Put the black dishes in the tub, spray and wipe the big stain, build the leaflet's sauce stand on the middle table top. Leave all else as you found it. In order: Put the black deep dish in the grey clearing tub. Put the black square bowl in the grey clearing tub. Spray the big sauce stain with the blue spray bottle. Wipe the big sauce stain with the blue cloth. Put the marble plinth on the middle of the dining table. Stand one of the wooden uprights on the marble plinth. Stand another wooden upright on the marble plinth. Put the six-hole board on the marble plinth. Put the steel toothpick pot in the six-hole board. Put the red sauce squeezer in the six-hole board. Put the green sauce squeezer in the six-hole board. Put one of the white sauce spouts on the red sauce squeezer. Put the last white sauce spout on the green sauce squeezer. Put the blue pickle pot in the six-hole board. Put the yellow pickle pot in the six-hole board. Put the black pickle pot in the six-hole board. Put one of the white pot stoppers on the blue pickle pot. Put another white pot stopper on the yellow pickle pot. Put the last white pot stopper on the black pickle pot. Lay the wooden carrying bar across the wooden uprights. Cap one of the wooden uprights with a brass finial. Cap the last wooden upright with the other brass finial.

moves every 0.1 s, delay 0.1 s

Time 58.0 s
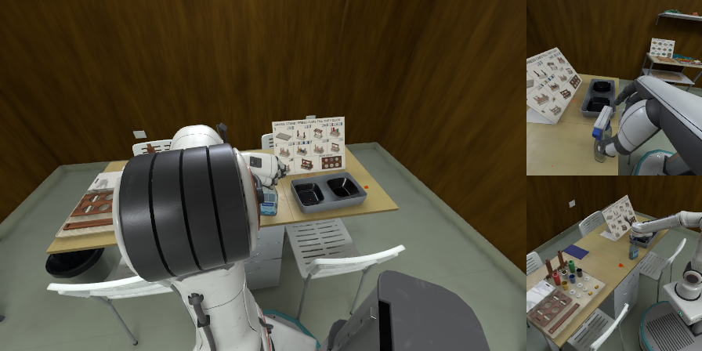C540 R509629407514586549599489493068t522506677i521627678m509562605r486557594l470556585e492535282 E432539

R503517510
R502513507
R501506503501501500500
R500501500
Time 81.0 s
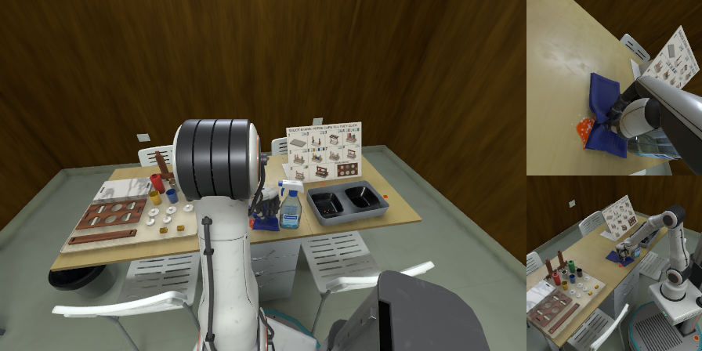C539 R505682406516599497526499597001t520554677i529576679m506575678r482570673l461573655e492540308 E432539

R499501525
R503501505
R506500484500500500500
R505500472
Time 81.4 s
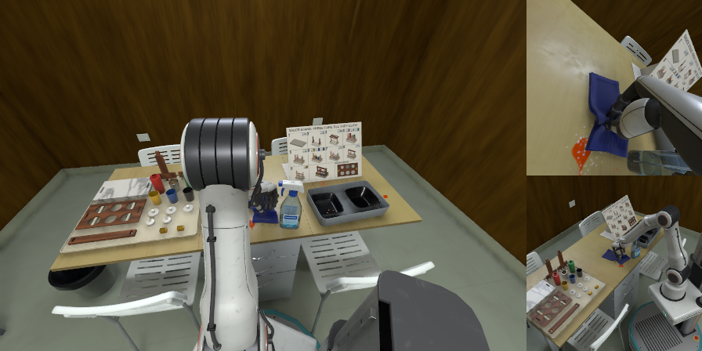C540 R504683414516599496526500597001t520554677i529576679m506575678r482570673l461573655e492543313 E432539

R501500470
R493501473
R485501477
R482501479
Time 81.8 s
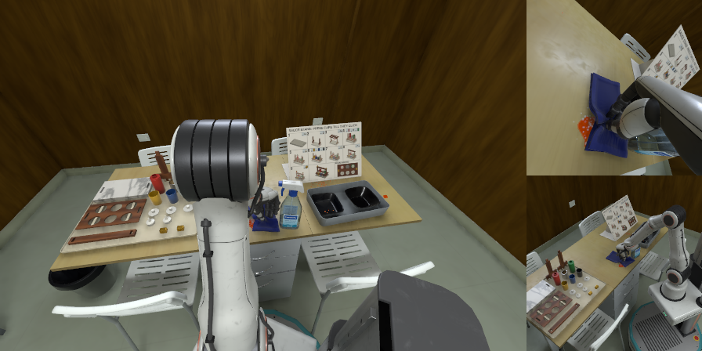C540 R504682403516599496526499596001t520554677i529576679m506575679r482570673l461573655e492539305 E432539

R482501478
R481501473
R480501473
R477501492
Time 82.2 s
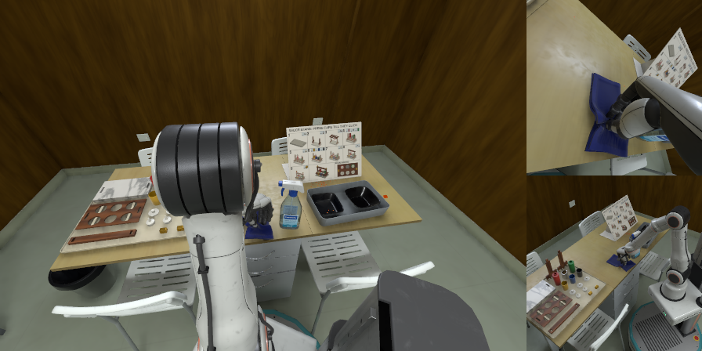C540 R496682393517599496526499596001t520554677i529576679m506575679r482570673l461573655e490538298 E432539

R475501514
R484501533
R498501539
R514501528
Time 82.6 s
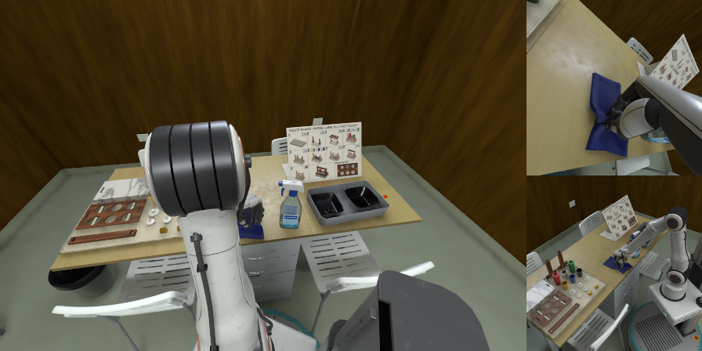C540 R488682397517599496526499596001t520554677i529576679m506575679r482570673l461573655e488539302 E432539

R523500508
R524500484
R517500465
R502500460
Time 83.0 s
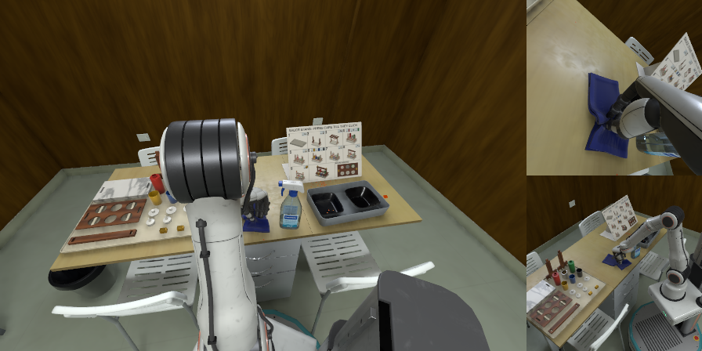C540 R495682401516599495526500596001t520554677i529576679m506575679r482570673l461573655e490539305 E432539

R487501468
R478501490
R476501513
R485501532
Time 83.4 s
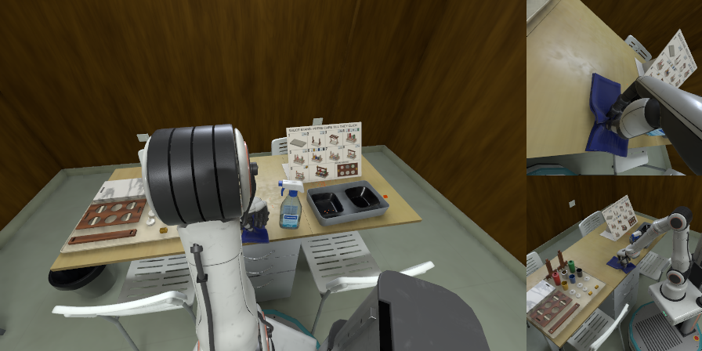C539 R492682390516599497526499596001t520554677i529576679m506575679r482570673l461573655e489537297 E432539

R498501539
R513501527
R522500511
R517500501
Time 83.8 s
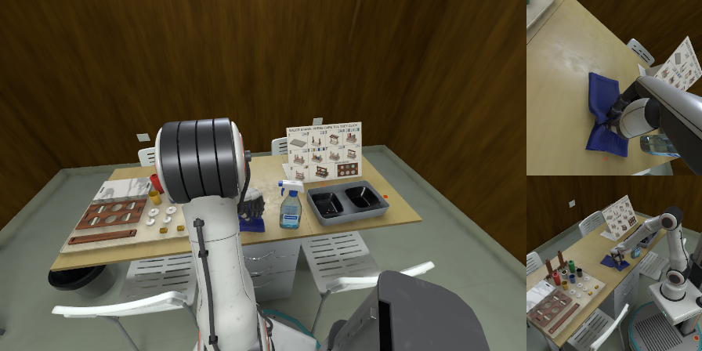C540 R490683404516599495526500596001t520554677i529576679m506575679r482570673l461573655e488540307 E432539

R507500499
hold
hold
hold
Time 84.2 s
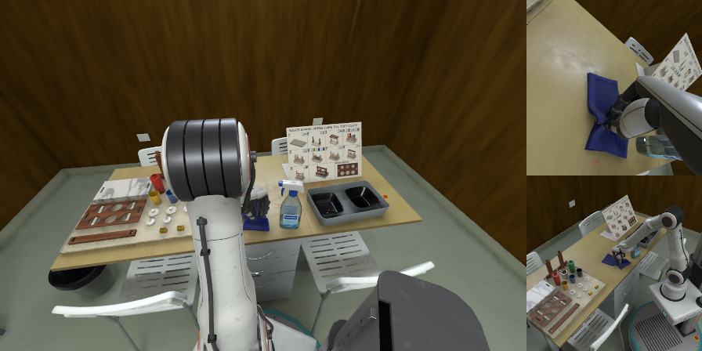C540 R494682405516599496526500596001t520554677i529576679m506575679r482570673l461573655e489540307 E432539

hold
hold
hold
hold
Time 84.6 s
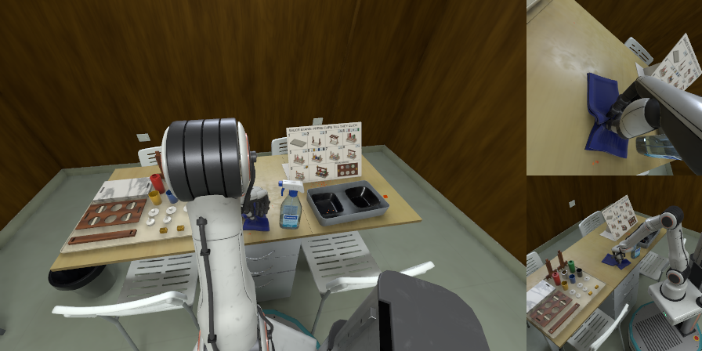C540 R494682405516599496526500596001t520554677i529576679m506575679r482570673l461573655e489540307 E432539

hold
hold
hold
hold
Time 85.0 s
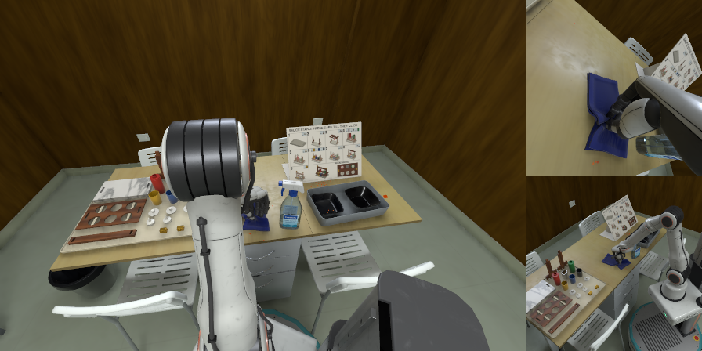C540 R494682405516599496526500596001t520554677i529576679m506575679r482570673l461573655e489540307 E432539

hold
hold
hold
hold
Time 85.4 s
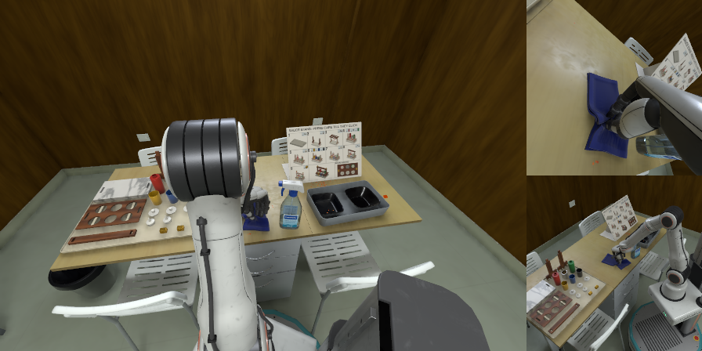C540 R494682405516599496526500596001t520554677i529576679m506575679r482570673l461573655e489540307 E432539

hold
hold
R498497510
R494494524500500501500
